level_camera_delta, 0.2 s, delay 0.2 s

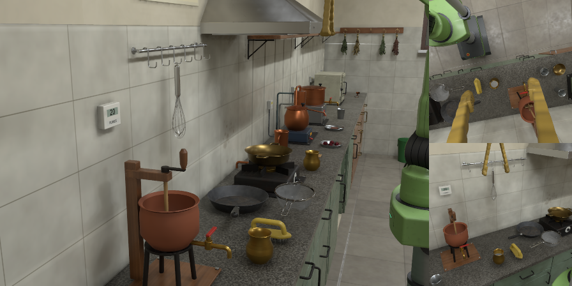R 313 9 1337, 0 100 0, -34 0 -94, 96. Camera 787, 0 24 97, 100 0 0

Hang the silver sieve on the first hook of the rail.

R500510502
